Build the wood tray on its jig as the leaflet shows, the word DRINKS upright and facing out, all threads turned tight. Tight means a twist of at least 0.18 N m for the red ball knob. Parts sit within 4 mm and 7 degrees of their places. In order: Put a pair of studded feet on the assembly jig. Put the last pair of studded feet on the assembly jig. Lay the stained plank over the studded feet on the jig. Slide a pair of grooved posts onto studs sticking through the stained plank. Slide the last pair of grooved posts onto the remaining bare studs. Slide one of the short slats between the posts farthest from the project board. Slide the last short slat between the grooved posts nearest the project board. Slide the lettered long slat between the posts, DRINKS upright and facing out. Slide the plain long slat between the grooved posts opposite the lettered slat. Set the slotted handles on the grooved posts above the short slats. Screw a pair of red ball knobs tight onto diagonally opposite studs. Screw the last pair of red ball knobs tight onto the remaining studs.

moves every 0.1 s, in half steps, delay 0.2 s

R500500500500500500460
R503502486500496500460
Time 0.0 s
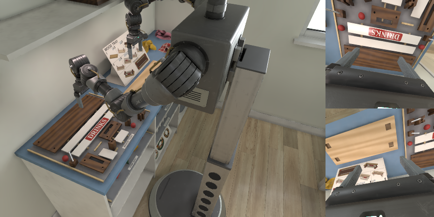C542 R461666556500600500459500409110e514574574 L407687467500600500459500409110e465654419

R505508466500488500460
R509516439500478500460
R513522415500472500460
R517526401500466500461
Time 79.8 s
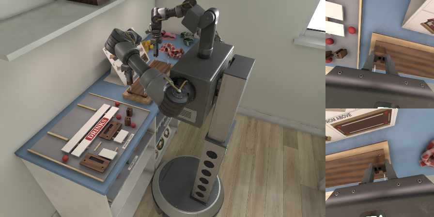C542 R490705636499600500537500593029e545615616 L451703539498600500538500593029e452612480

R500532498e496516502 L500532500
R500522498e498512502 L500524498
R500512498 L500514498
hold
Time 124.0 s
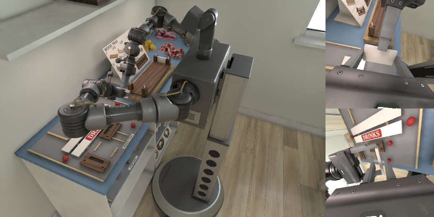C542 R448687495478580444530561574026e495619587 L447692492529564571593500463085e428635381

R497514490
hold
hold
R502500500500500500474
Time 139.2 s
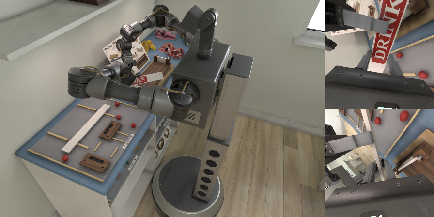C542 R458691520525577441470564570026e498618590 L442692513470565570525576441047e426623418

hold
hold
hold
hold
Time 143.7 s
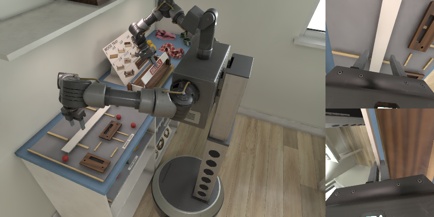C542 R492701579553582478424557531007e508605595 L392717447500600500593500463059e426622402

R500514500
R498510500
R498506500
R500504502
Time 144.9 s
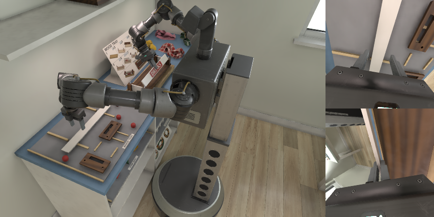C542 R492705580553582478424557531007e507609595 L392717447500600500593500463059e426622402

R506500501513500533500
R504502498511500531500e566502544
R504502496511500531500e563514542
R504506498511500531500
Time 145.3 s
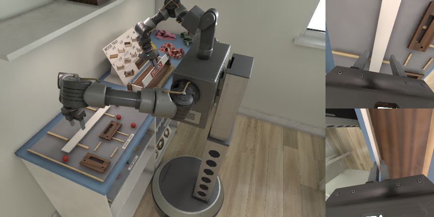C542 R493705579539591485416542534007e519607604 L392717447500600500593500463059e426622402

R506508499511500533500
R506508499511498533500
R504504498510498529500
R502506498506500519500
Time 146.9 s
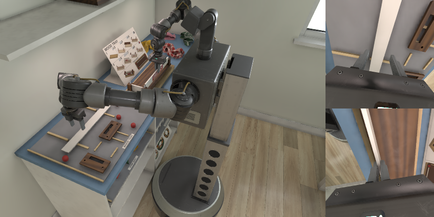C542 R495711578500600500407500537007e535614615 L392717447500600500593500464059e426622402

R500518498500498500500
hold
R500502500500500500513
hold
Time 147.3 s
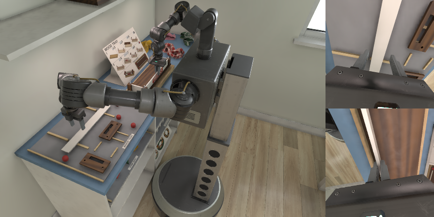C542 R495716578500600500407500537007e534619616 L392717447500600500593500463059e426622402

hold
hold
hold
hold
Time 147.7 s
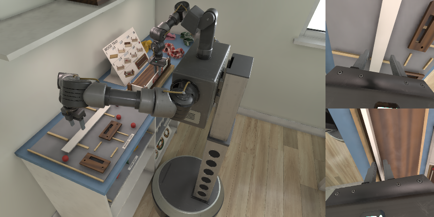C542 R495716578500600500407500537020e533619616 L392717447500600500593500463059e426622402

R502482500 L502520500
R500460500 L502542498
R500440500 L502558498
R500430498 L500560498
R500436498 L500550500
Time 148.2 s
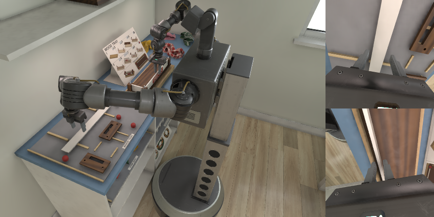C542 R495711578500600500407500537020e535617616 L392723447500600500593500463059e425625403

R500452500 L500534500
R502474502 L500516500
Re502488496
hold
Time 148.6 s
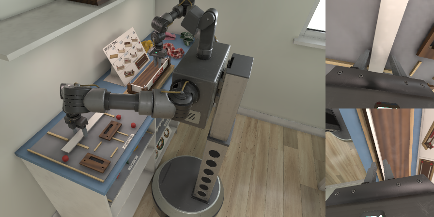C542 R495699578500600500407500537020e539609615 L392732447500600500593500464059e424632404

L500500500500500500460
L500500500500500500460
R500500500 L500500500500500500460
L500500500500500500460
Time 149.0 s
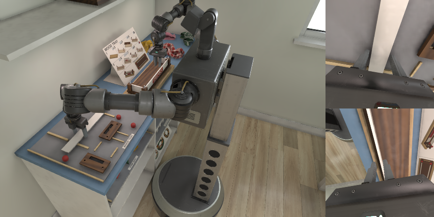C542 R495699578500600500407500537020e539608614 L392732447500600500593500464059e424632404

L500500500500500500490
L500500500500500500490
L502500500500500500490
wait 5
R495478492500498502506 L502476502
R484460480499494506500 L509452509500498496500
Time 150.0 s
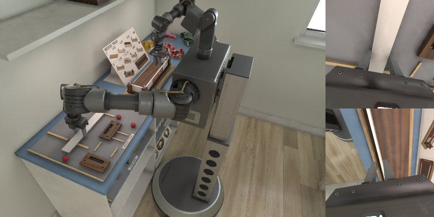C542 R495699578500600500407500537020e539608614 L392732447500600500593500464047e424632404

R460456454501486512500 L527442531499494484500
R440466428503480516500 L550448549496488472500
R425472415502476520500e430466452 L559458563495486465500
R421476411502476522500 L562464568495486463500
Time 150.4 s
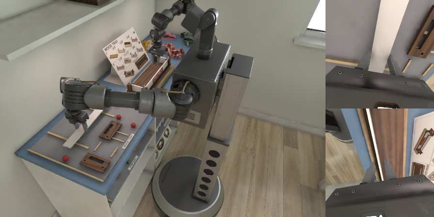C542 R490692572494600500405494531026e537604612 L396724451507600500594493466047e425628405

R423474411502476522500 L564466568495486461500
R425472411502474522500 L564464568495486461500e513492585
R425472411502474522500 L564464568495486463500e518486588
R425472411502476522500 L563464566495486463500e521488582
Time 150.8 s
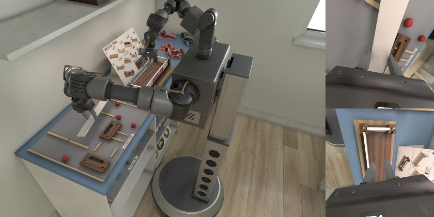C542 R476687556481598500403481516026e522598602 L407717463530595498592471475047e425627421

R425472411502476522500 L564464566495486463500e521496576
R429474415502476520500 L563464566495486463500e522500572
R442478429503480516500 L562462568497486464500e524504566
R460484450501486512500 L560462568497486464500e521506554
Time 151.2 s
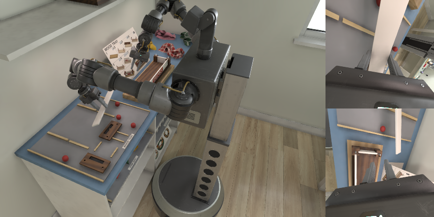C542 R458681535465594497406465496026e510594589 L422708479556583500582444488047e430625438

R478490474499492508500 L562460570495484463500
L562460568495484463500
R500500500500500502500 L562460570497486462500e512520525
L559462565497486464500e503522512
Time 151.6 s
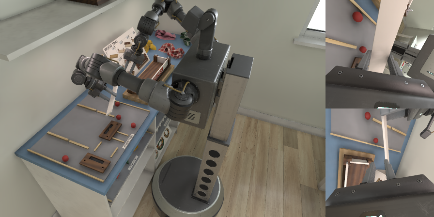C542 R451678526459591494410458487026e503593581 L435700493575566505566425498047e434625450

L549466555497488468500e498522502
L536474543498490476500e495520493
L520486524499494486500e496514496
L507494509e496506496
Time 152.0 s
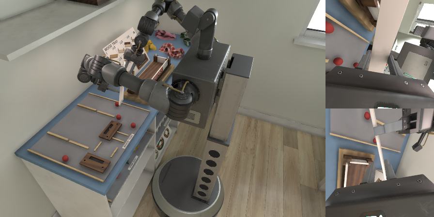C542 R451678526458591494410458487026e503593581 L446693506588546510546411505047e436630455

Le498502498
L500500500502498500500
hold
hold
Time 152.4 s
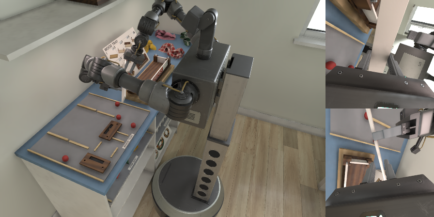C542 R451678526458591494410458487026e503593581 L448692508590542512542409506047e436631454

hold
R494514501
R486528501
R482536500
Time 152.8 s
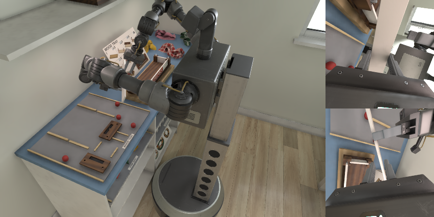C542 R451678526458591494410458487026e503593581 L448692508590542513542409506047e435631453

R484536499
R486532499
R488530497
R488528497
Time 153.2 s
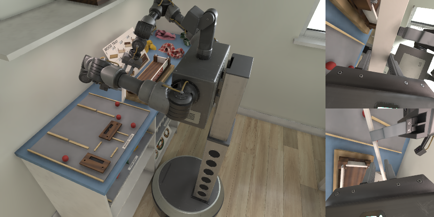C542 R447686526458591494410458487026e500598581 L448692508590542513542409506047e435631453

R488526499
R492516499
hold
hold
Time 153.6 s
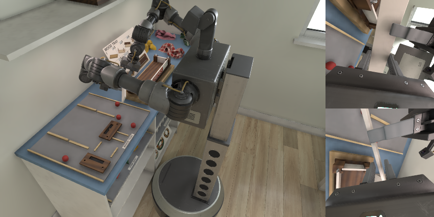C542 R445691526458591494410458487026e497603580 L448692508590542513542409506047e435631453

R502500500500500500474
hold
R500500500
hold
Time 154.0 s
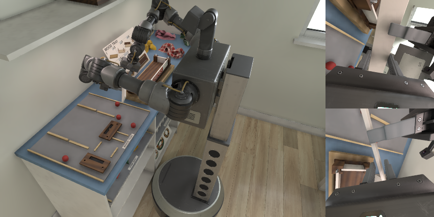C542 R445691526458591494410458487026e496604580 L448692508590542513542409506047e435631453

hold
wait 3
L500500500500500500515
hold
hold
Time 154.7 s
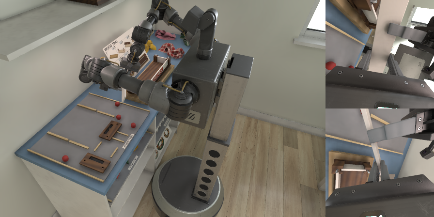C542 R445691526458591494410458487007e496604580 L448692508590542513542409506047e435631453

hold
hold
hold
L490494497
L470486495
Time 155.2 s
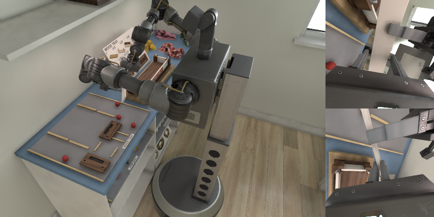C542 R445691526458591494410458487007e496604580 L448692508590542513542409506062e435631453

L447476491500502502500e502488500
L429470486501504506500e499488494
R505500510500502500500 L438480476503506514500
R515502531500506502500e519494518 L468504471504508526500
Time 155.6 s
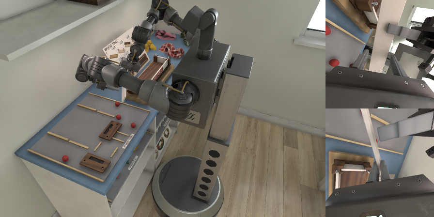C542 R445691526458591494410458487007e496604580 L442689507590543512542409506062e436630454

R529502559502514504500e533496539 L497522470503512532500
R543500584501520508500e549500557 L509528471503514534500
R552502599501522508500e562504570 L513530471503514536500
R551504605501522508500e568506568 L511530471505514537500
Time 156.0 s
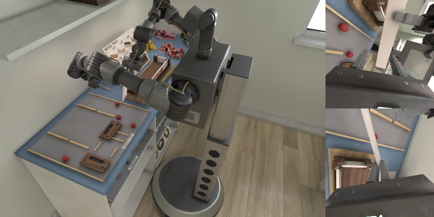C542 R447692532457590497410457492007e500603585 L434689501582556508556417501062e435623451

R549506603501524506500e572510569 L509528469505516537500
R549506603501524508500e579514565 L507528468505514535500
R551504603501524508500 L509528469505514535500
R551504603501524508500 L511528471505514535500e497472466
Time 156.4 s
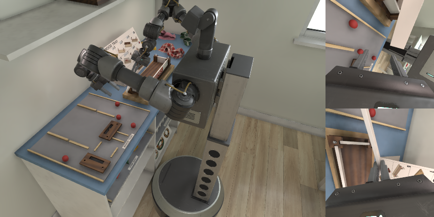C542 R458693553452587504413451506007e514605599 L436696495566575502575435492062e435613444

R551506605501524506500 L509528471503514536500e495480465
R551512603501524506500 L509528471503514536500e495486467
R539520580501522508500 L506526472505514537500e495490469
R524534548503518506500 L506526472505514537500
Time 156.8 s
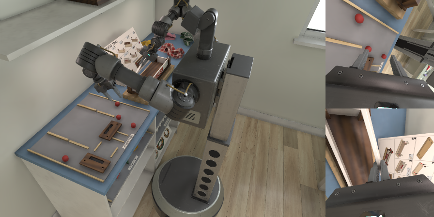C542 R468694575448585514418447520007e533609613 L438702489545589499588456482062e434607436

R508534521502512504500 L507526470505514535500
R501520506 L505528468503514534500e499492486
R500504500500502500500 L506522474503512532500
L508518481504512526500
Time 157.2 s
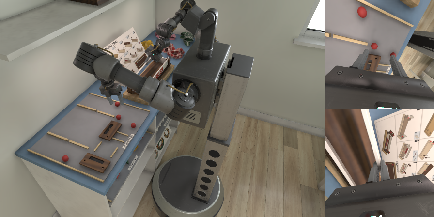C542 R474699586447582521423443529007e542617618 L440707484523597499593477472062e433604431

L505510486502508518500
hold
hold
L500502498500500500500
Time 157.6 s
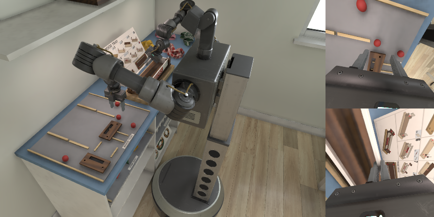C542 R474700587447582522424443531007e542617618 L441711479502600500593498464062e433603430

hold
hold
L500498500
hold
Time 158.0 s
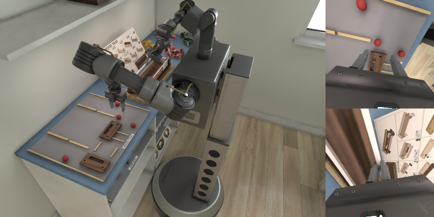C542 R474700587447582522424443531007e542617618 L441712479500600500593500463062e433603430

hold
hold
R502506500502500500500
R502514502504500500500
R500516502
